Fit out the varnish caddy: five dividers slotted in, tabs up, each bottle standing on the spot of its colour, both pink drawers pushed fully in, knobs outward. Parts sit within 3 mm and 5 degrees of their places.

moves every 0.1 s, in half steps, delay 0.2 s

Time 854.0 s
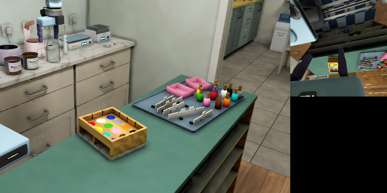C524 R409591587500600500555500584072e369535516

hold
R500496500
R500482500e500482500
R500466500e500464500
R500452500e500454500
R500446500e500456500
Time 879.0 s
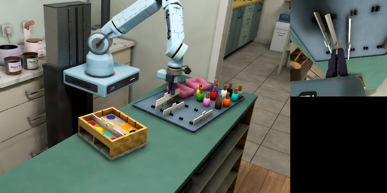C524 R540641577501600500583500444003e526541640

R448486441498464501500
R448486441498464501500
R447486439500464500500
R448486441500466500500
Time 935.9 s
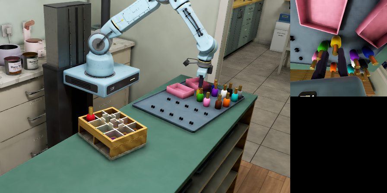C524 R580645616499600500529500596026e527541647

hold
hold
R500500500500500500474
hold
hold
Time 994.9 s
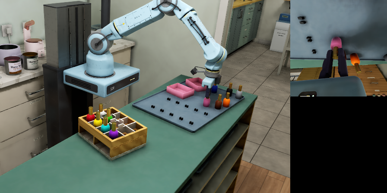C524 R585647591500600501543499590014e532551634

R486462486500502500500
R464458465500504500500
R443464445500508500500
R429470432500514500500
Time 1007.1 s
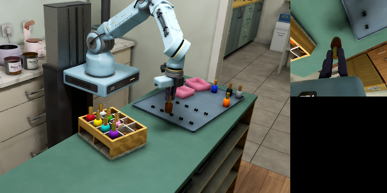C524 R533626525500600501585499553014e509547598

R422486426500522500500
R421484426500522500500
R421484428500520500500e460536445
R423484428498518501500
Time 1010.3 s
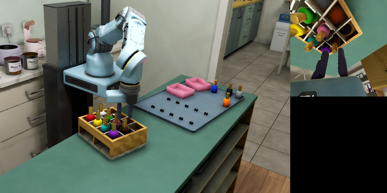C524 R496628491501600499597499525026e490563571

R561498581501488502500
R562502585501484502500
R562502585500480500500
R565504586500476500500
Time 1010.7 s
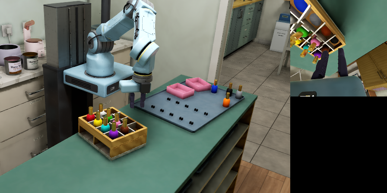C524 R507625506500600499595500532026e498553583

R563504587500476500500
R562504583502478499500
R562502585502478499500
R563502587501478502500e525476561
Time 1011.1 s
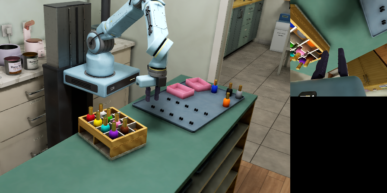C524 R521625525501600499588500547026e504543597

R563502587501476502500e525480561
R565504586500476500500
R562504585500478500500
R562502585500478500500
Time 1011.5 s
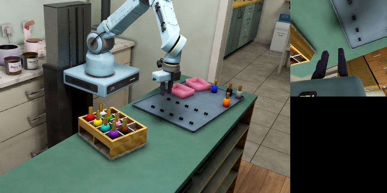C524 R535626543500600500579500562026e509537610

R565504586500476500500
R565504586500476500500
R562504585500478500500
R562504585502478499500
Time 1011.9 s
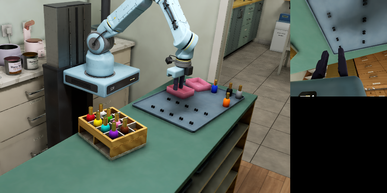C524 R548627562500600500567500574026e512534621

R563504587503478501500e520502548
R562502585500478500500
R564504588500476500500
R563502587500476500500
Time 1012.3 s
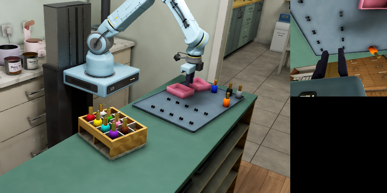C524 R562628580500600500554500584026e515533631

R562504583500478500500
R562504585500478500500
R562504585500478500500
R565502586500478500500
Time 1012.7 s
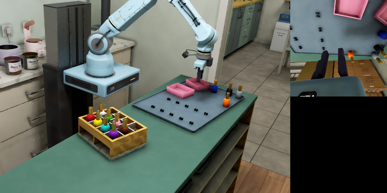C524 R575628599500600500538500592026e519534640

R566504588500478500500e527524541
R562504585502480499500e527526541
R562504585502482499500
R559504582500486500500
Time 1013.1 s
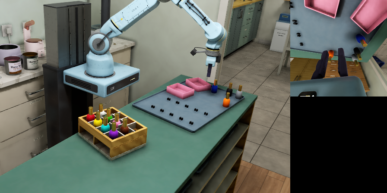C524 R589629618500600500523500597026e524538648

R549514567500492500500
R537522548500496500500
R521528526
R506526510
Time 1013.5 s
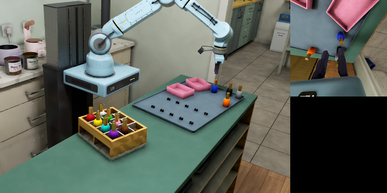C524 R601631634500600500514500599026e530545656

R501514502
hold
R500500500
hold
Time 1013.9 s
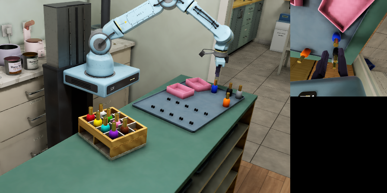C524 R603635636500600500513500599026e533548657

R500502500
R500510500
R501520502
R501524502
R500526500
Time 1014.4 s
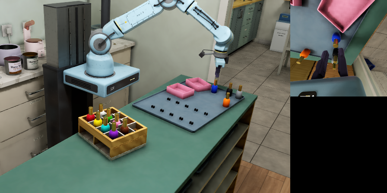C524 R602637636500600500514500599026e533549657

R499530498
R499536498
R499530498
R499520498
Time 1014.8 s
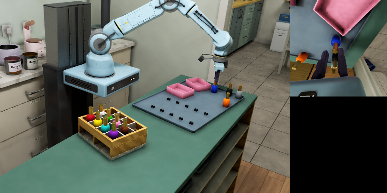C524 R603644636500600500513500599026e535552657

R499508498
hold
hold
R500500500500500500474
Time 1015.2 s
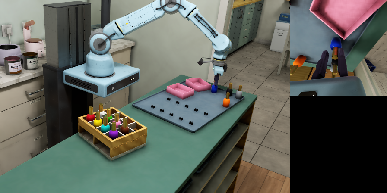C524 R602647636500600500513500599026e536553657

hold
hold
hold
hold
hold
